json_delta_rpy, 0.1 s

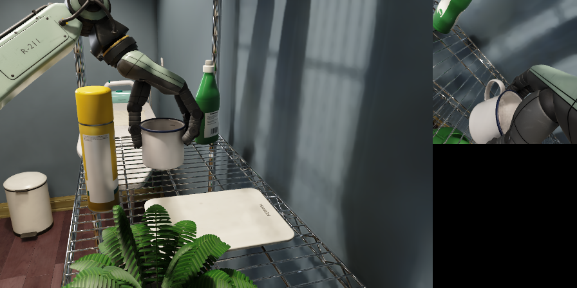R 344 -698 106, -26 2 -97, -10 -100 0, 74, tips 20 6 149, 27 100 150, 5 99 150, -16 93 145. Camera -269 -542 329, 86 -37 -35, -39 -92 3

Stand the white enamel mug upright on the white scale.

{"arm": {"position": {"x": -17.3, "y": -6.0, "z": 8.7}, "rotation": {"roll": -0.1, "pitch": 0.0, "yaw": 4.1}, "grip": 0.52}}
